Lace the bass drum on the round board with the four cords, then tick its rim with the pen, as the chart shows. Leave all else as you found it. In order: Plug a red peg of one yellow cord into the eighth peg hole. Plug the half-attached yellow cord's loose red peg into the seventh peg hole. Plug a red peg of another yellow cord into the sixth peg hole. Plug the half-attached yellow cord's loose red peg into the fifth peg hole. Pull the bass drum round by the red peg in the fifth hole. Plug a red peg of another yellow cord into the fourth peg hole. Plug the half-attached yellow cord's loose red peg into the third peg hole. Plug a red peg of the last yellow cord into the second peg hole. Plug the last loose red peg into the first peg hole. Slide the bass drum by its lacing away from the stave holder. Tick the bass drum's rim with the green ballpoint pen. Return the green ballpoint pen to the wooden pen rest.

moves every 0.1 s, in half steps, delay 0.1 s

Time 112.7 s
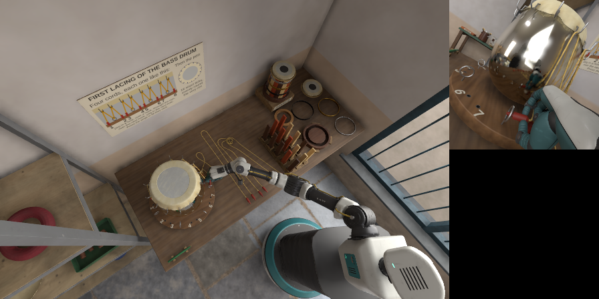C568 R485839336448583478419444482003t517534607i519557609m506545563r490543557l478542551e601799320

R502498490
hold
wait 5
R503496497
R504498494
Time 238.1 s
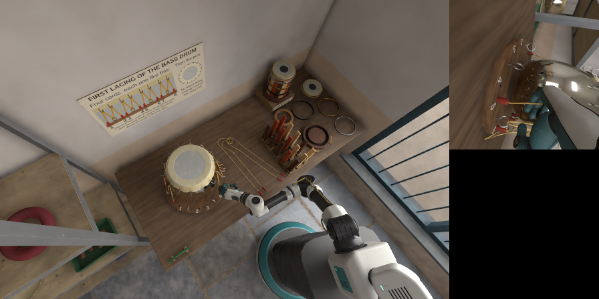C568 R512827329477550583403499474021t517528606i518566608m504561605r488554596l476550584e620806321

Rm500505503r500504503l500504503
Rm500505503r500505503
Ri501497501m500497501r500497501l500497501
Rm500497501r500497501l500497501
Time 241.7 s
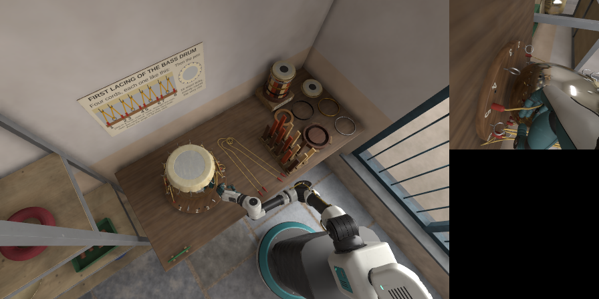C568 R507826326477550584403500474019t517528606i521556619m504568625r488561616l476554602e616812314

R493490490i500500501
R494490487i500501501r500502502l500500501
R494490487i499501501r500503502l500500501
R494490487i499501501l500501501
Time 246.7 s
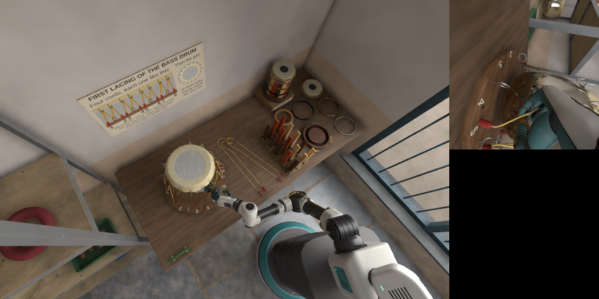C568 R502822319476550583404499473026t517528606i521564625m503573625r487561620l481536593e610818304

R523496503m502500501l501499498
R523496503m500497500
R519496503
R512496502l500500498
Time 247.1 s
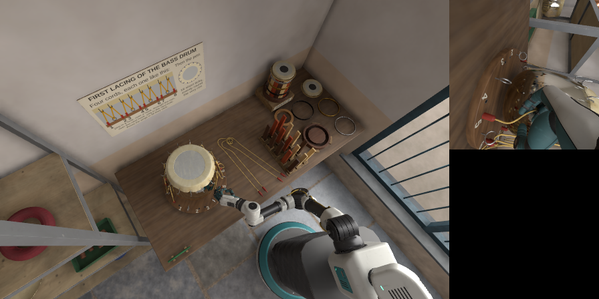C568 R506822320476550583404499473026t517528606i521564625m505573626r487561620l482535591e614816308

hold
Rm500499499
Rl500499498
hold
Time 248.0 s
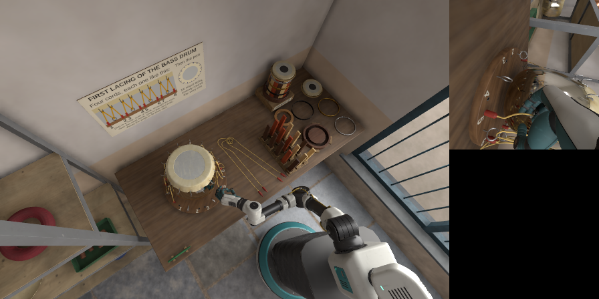C568 R507822320476550583404499473026t517528606i521564625m504572625r487558618l482534586e614816309

Rr501494497
Rr501494497l501500498
Rr501494496
Rr501494496
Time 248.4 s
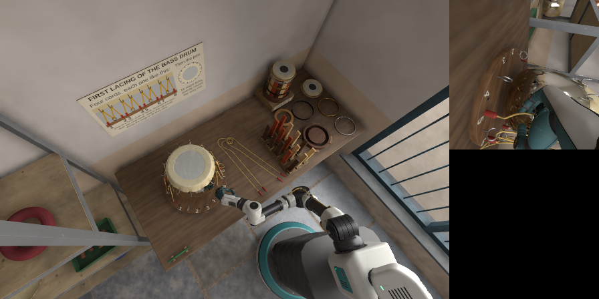C568 R507822320476550583404499473026t517528606i521564625m504573625r488550614l482534584e614816309

Rr500494496
Rr500494496
Rr501494496
Rr501495496
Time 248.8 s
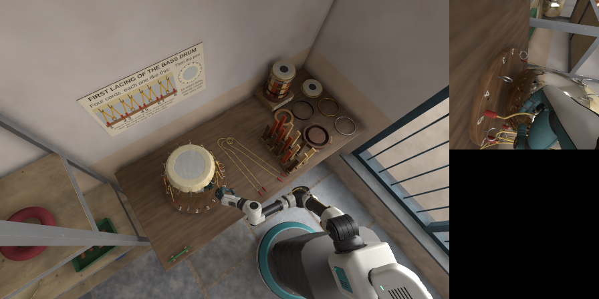C568 R507822320476550583404499473026t517528606i521564625m504573625r489543609l483534583e614816309

Rr502495496
Rr502495495
Rr501495495
Rr501495495
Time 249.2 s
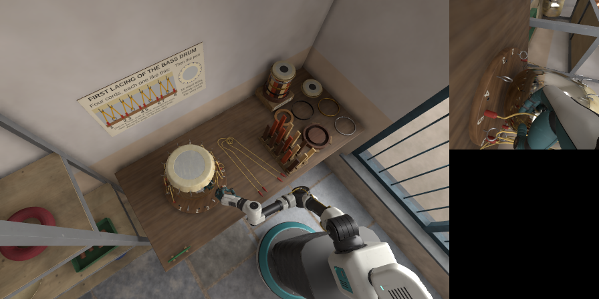C568 R507822320476550583404499473026t517528606i521564625m504573625r491536604l483534583e614816309

Rr501496496
Rr500498496
hold
Rr499499498
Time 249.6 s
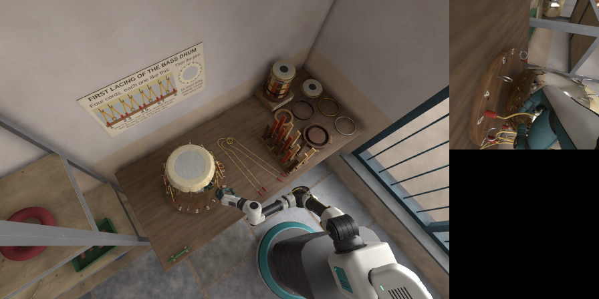C568 R507822320476550583404499473026t517528606i521564625m504573625r491532597l483534583e614816309

Rr499499498
Rr500499498
R501496497r500500498
R499496494r500500498
R498494490r500500498
R497494488r500500498
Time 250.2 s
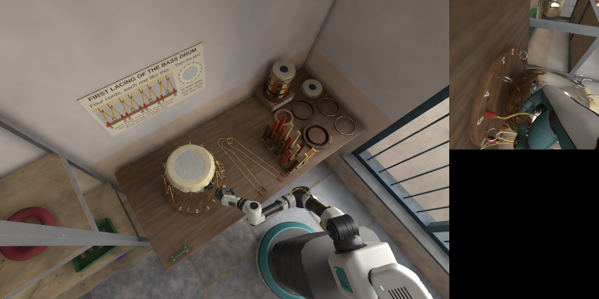C568 R506822320476550583404499473026t517528606i521564625m504573625r491531594l483534583e614817307

R496494486r500500498
R496494486r500500498
R497492488r500500498
R499492487r500500498
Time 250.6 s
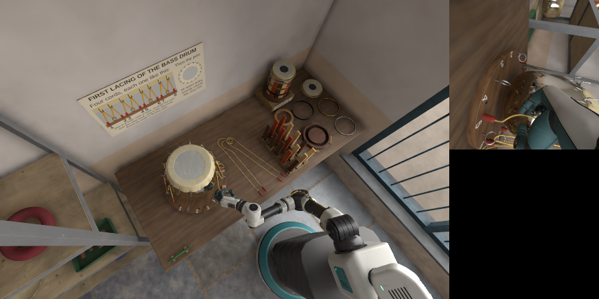C568 R505821317476550583404499473026t517528606i521564625m504573625r491531592l483534583e612819303

R499492487r500500498
R501492487r500500498
R501492487r500500498
R501492487r500500497
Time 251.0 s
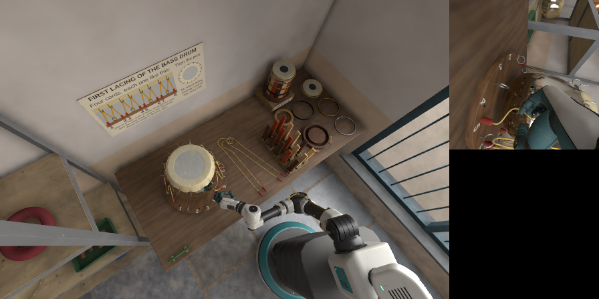C568 R505820315476550583404499473026t517528606i521564625m504573625r491531591l483534583e611820300

R503494488
R503494488
R503492488r500500497l500500501
R503492488
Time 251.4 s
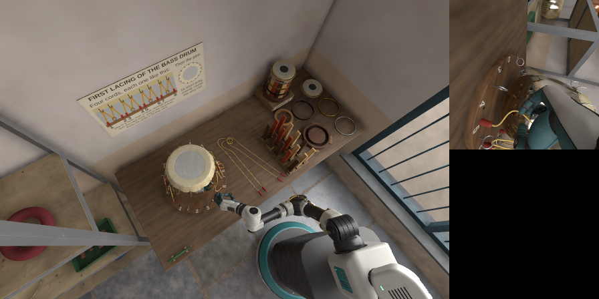C568 R505820313476550583404499473026t517528606i521564625m504573625r491531590l482534582e611822297

R505492487
R503492488
R503490486
R503492486
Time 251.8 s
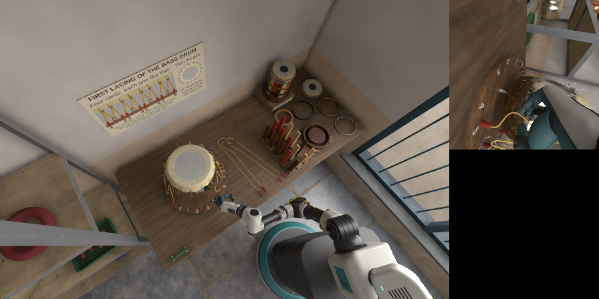C568 R505819311476550583404499473026t517528606i521564625m504573625r491532589l481534582e610823294

R505492487
R503492488
R503492488
R503494488
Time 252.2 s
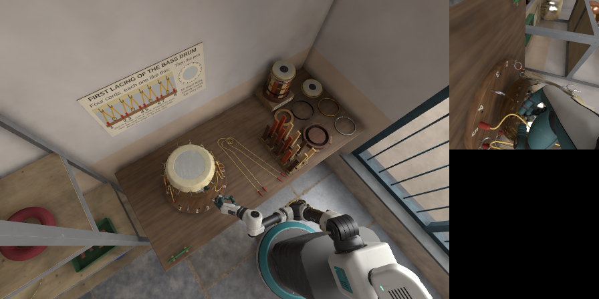C568 R506818308476550583404499473026t517528606i521564625m504573625r491532589l481533582e610824291

R505492487
R505492487
R503492488
R502494490
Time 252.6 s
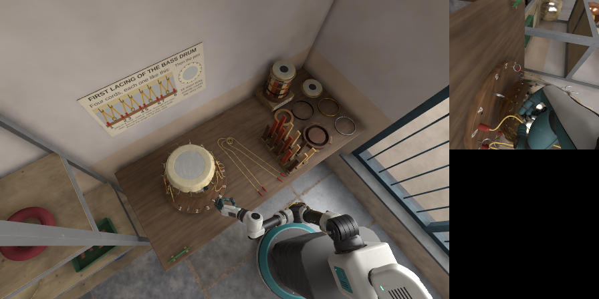C568 R506817306476550583404499473026t517528606i521564625m504573625r491532589l481533582e609825288

hold
hold
hold
Rt498488508i496518496m501476479r499506480l499502484
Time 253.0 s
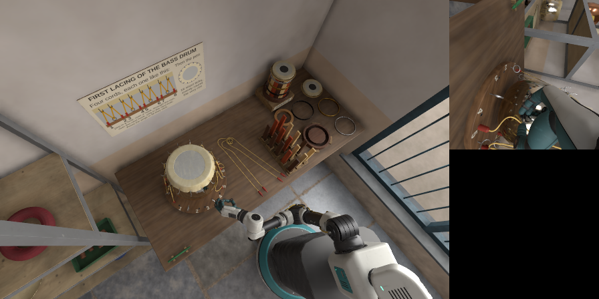C568 R506817305476550583404499473026t517528606i521564625m504573625r491532589l481533582e609826287

Rt499479516i496534500m502470453r499509477l498506477
Rt498465516i495536500m501477454r499508482
Rt500474510i498522500m500493473
Rt500482502i499507499m501499492l500500499
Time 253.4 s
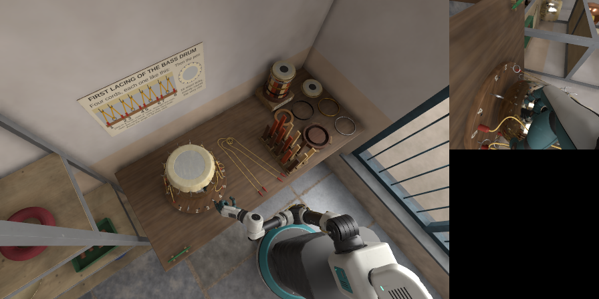C568 R506817305476550583404499473062t515496625i516601625m506544577r490540566l479539560e609826287

Rt500494499i499504499m500500497
Rt499496499
hold
Ri500501500l500501500
R503498497499498498500t500512501i500491501
R508504492497494493500i500488501
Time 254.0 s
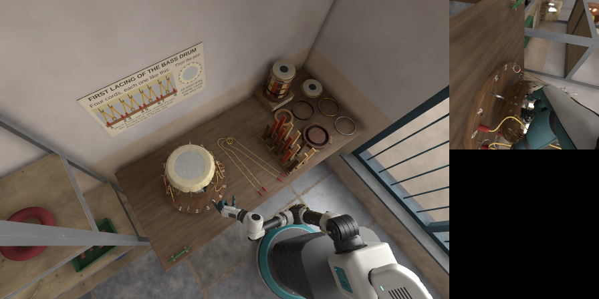C568 R506817305476550583404499473068t515491624i515603624m506544574r490540566l478539560e609826287

R513512486493490488500t500513501i500487501
R519520474488484483500t500509496i500487491
R523526468486478478500t500510490i500487485
R524524464485476476500t501512483i501489484
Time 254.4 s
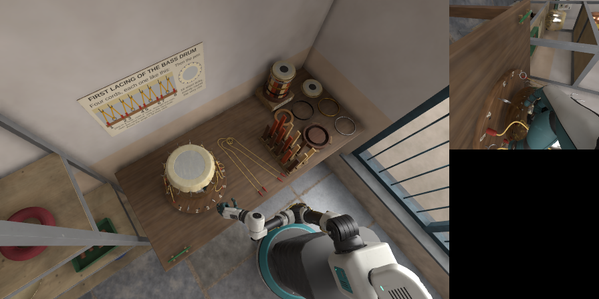C568 R509822300474559577408508462041t515507621i515583618m506544574r490540566l478539560e611825289

R525520463483476477500t501509486i502491490
R525516461482476479500t501511491i502490496
R526516460482476479500t501511497i501490499
R526514460483474477500t501510499i500495500
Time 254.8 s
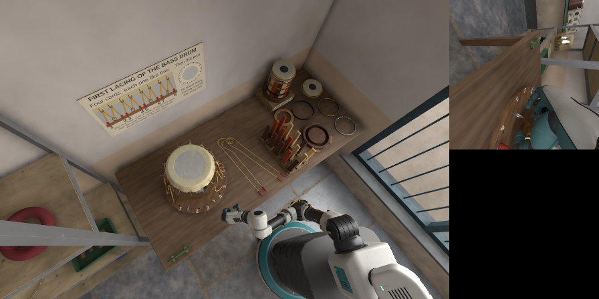C568 R514827293472571565418517446022t517521607i517571608m506544574r490540566l478539560e613824293

R528512459485474476500t500502499i500496500
R529512461485474476500
R530514463485474476500t500498500
R530514468488474477500t500502500
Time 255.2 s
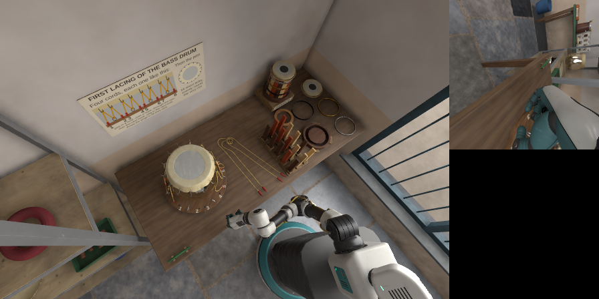C568 R520831284474581552433523430017t517523606i517567608m506543574r490540566l478539560e613821300

R529516472490474476500t500501500
R530518474490474476500t500502499i501497499m500500499r500500499l500500499
R531522476490472476500t500501500i500499500m501500500r500501500
R531526480490472478500t501504499i501496499m500500499r500500499
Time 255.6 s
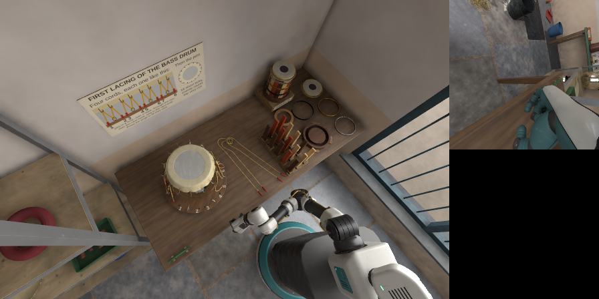C568 R526835279479588542452528417014t517526606i518565607m506543574r490540566l478539559e612817307

R530528485490472478500t500501500i499501500m500500501r500500501l501500500
R531528486489472479500
R530528489489476481500
R525522493491482484500
